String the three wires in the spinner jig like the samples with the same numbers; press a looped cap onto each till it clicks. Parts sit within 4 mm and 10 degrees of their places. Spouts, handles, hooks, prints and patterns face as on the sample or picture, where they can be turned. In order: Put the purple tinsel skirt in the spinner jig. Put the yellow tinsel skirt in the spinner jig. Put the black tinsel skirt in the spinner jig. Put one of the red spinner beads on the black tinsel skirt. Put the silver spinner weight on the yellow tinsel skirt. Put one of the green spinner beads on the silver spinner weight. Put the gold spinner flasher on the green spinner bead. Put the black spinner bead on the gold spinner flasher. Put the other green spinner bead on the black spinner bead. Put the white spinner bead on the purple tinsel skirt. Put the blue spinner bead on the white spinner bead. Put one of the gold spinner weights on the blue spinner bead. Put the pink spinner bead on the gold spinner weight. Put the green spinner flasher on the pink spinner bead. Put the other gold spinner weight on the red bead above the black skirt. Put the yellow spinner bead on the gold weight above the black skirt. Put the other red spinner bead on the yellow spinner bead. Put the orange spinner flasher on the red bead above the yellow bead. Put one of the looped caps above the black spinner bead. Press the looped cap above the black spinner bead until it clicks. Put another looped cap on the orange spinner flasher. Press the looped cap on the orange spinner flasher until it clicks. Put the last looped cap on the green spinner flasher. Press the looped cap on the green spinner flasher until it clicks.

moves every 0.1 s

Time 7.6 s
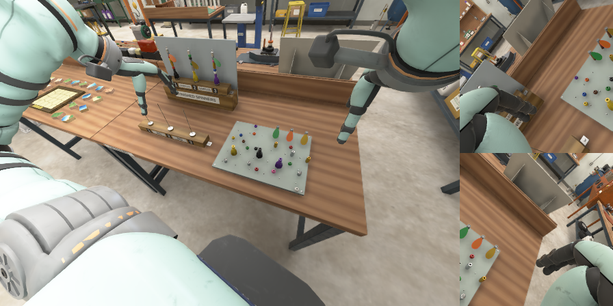C553 R547546300500600500556500583080t513490603i518589604m503590605e595496236 L451553335500600500444500417081t513510603i518411604m503410605e379545289 E534546

R500499498 L500498498
B500502501
B499509502
B497518505
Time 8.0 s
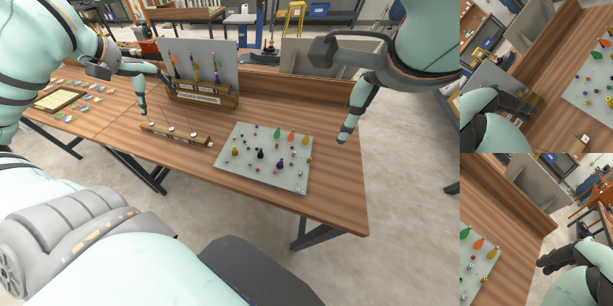C552 R547546300499600500556500583080t513490603i518589604m503590605e594496236 L451553335500600500444500417081t513510603i518411604m503410605e379545289 E534546

B496527507
B495536509
B493543512
R497498501 L497500501 B492550514
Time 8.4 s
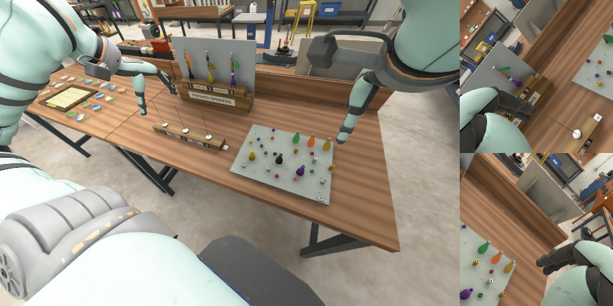C552 R547546300500600500556500583080t513490603i518589604m503590605e596495234 L451553334500600500444500417081t513510603i518411604m503410605e382545288 E534546

B492555515
B491560516
B490563517
B489566517
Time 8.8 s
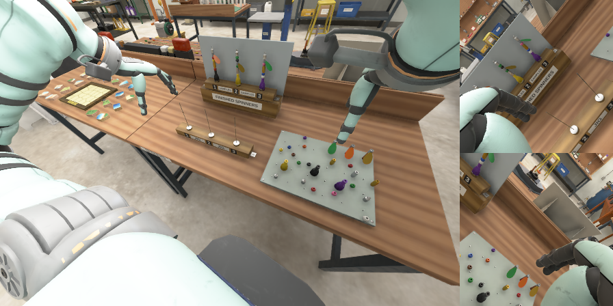C553 R547546300500600500556500583080t513490603i518589604m503590605e597495233 L451553334500600500444500417081t513510603i518411604m503410605e383545287 E534546

B489567518
B490567518
R501499498 B490566518
B490563517
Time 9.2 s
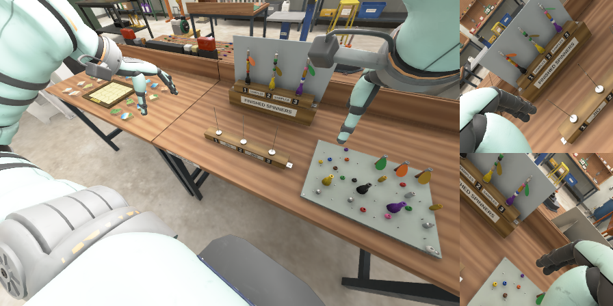C553 R547546300500600500556500583080t513490603i518589604m503590605e598495233 L451553334500600499444500417081t513510603i518411604m503410605e384545287 E534546

B491559516
B492554515
B492548513
B493542511
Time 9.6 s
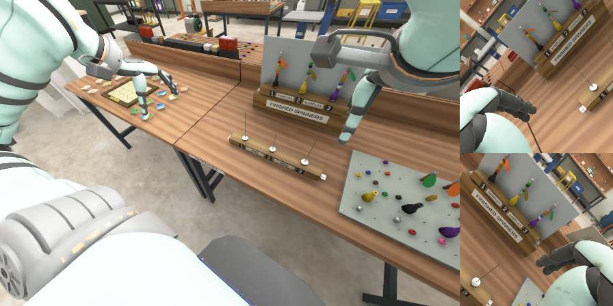C553 R547546299500600500556500583080t513490603i518589604m503590605e598496233 L452553334500600499444500417081t513510603i518411604m503410605e383545288 E534546

B495534509
B496526507
B497517505
B499508502
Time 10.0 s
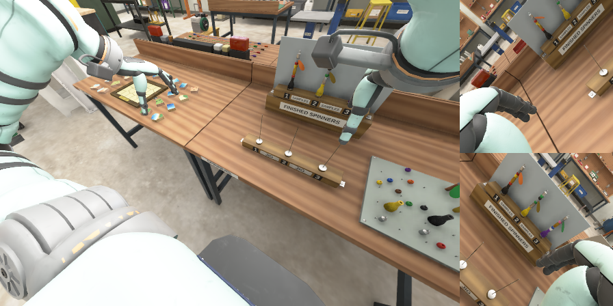C553 R548546299500600500556500583080t513490603i518589604m503590605e597496234 L452553334500600499444500417081t513510603i518411604m503410605e381544288 E534546

hold
hold
hold
hold
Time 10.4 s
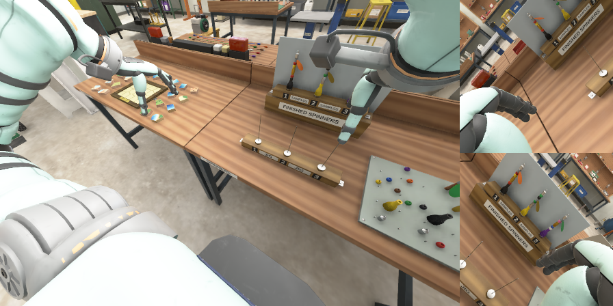C552 R547546300500600500556500583080t513490603i518589604m503590605e594496236 L451553335500600500444500417081t513510603i518411604m503410605e379545289 E534546

hold
hold
hold
hold
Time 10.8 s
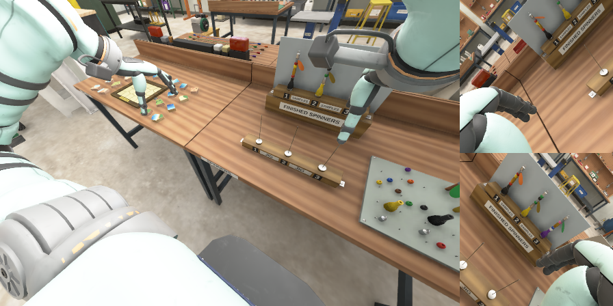C553 R547546300500600500556500583080t513490603i518589604m503590605e595496236 L451553334500600499444500417081t513510603i518411604m503410605e380545288 E534546

L501498498 E496499
E478494
E448487
E414478
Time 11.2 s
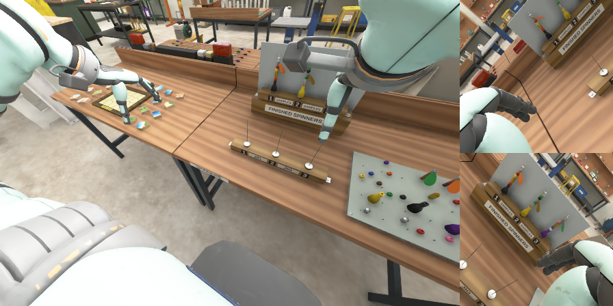C551 R537547305500600500545500590080t513490603i518589604m503590605e593496247 L438554327500600500455500411081t513510603i518411604m503410605e373545272 E527544

E386470
E370466
E368466
E381469
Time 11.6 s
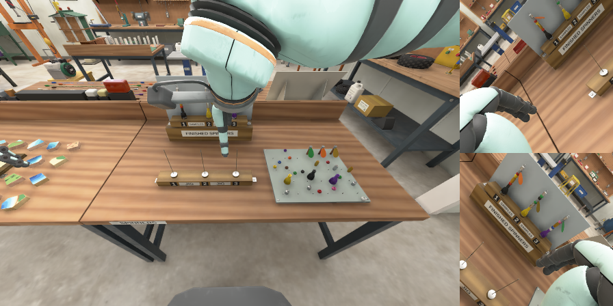C544 R492549311500600500491500600080t513490603i518589604m503590605e569499291 L396556278500600500508500400081t513510603i518411604m503410605e368548197 E495535

E407476
E442485
hold
hold
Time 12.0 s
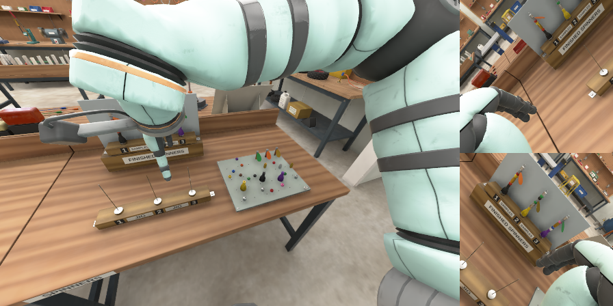C540 R471551305500600500466500594080t513490603i518589604m503590605e551500305 L386558249501600500534500406081t513510603i518411604m503410605e380550164 E480532

hold
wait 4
Ri499500500m500496500
Ri498500500m500476497
Ri496500500m501455480
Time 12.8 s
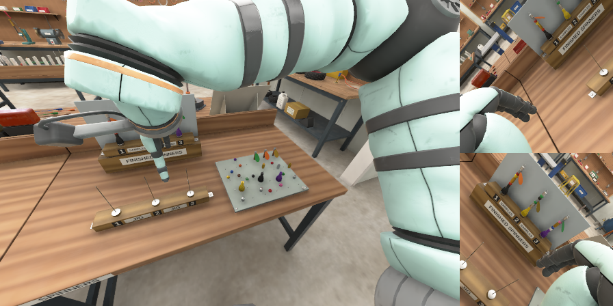C539 R471551305500600500466500594080t513490603i517589604m503581605e550500306 L386558248501600500534500406081t513510603i518411604m503410605e381550163 E480532

Ri496500500m501456466
Rm501474463
Rm500491477
Rm501498491
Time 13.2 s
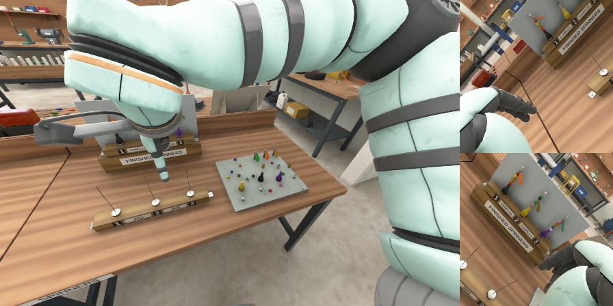C539 R471551305500600500466500594060t513489603i513588604m505537566e550500306 L386558248501600500534500406081t513510603i518411604m503410605e381550163 E480532

Rm501499496
hold
R501500498499500501500m500500499
R501504496495501502500
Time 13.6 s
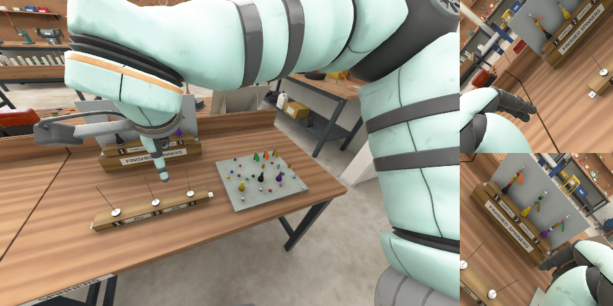C539 R470551305500600499466501594060t513489603i513588604m505536562e550501306 L386558248501600500534500406081t513510603i518411604m503410605e381550163 E480532

R500509493489503504500e502509507
R499514489482506506500e504513510
R499518485476509508500e507519514
R498519480470511511500e510524516
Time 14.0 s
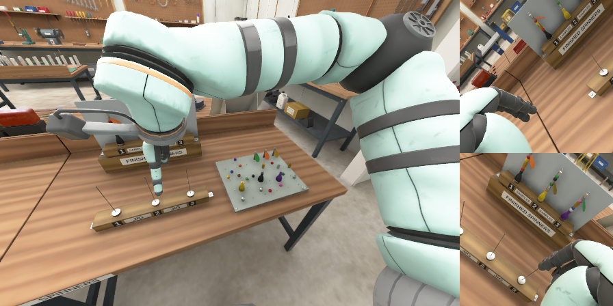C539 R469558300490596474473522594060t513489603i513588604m505537563e552507310 L386558248501600500534500406081t513510603i518411604m503410605e381550163 E480532

R497518476463515512500e512529517
R496512474456520512500e515535518
R495505474450526511500e517541518
R494496479444531509500e521544516
